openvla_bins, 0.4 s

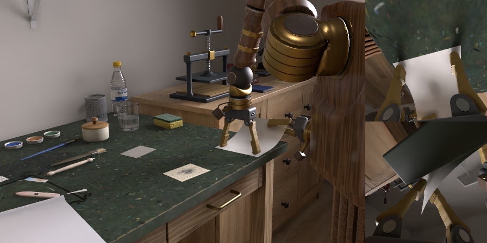R 288 10 1329, -76 -15 63, -48 -52 -71, 1. L 169 73 1235, 3 96 27, -77 -15 63, 100. Camera 1176, -3 -96 -26

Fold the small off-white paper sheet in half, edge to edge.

121 117 116 192 139 75 1 128 128 128 128 128 128 255
